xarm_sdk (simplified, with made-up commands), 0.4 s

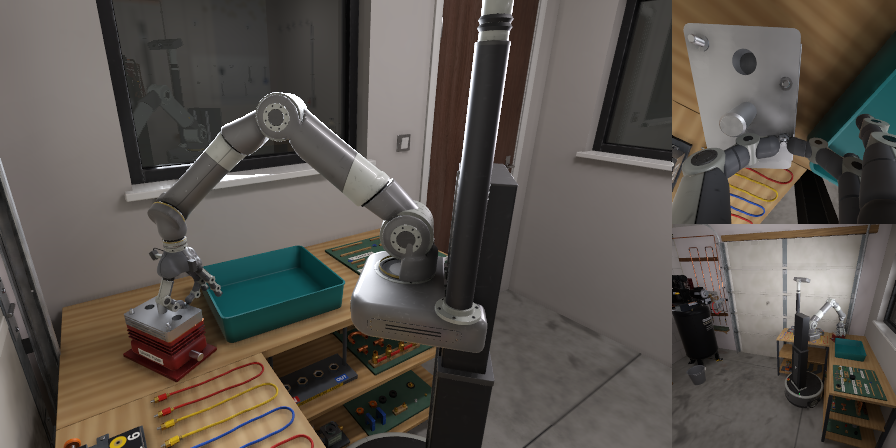R 664 55 153, 0 0 -100, -24 -97 0, 8, tips 0 -17 158, 30 101 174, 0 14 161, -30 98 175. Base. Camera 9 858 753, 24 -90 -35, -97 -25 0
arm.set_servo_cartesian([664.3, 55.3, 152.6, 179.8, 0.2, -13.8])
arm.set_gripper_position(42)
arm.move_thumb(0.0, -17.3, 158.3)
arm.move_index(30.3, 101.1, 173.6)
arm.move_middle(0.0, 13.6, 160.7)
arm.move_ring(-30.3, 98.2, 175.3)
base.move(0.0, 0.0, 0.0)

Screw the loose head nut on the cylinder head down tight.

arm.set_servo_cartesian([665.4, 55.4, 151.8, 180.0, -0.1, 36.7])
arm.set_gripper_position(83)
arm.move_thumb(0.0, -20.5, 158.4)
arm.move_index(30.3, 111.6, 167.8)
arm.move_middle(0.0, 17.6, 160.6)
arm.move_ring(-30.3, 108.2, 169.9)
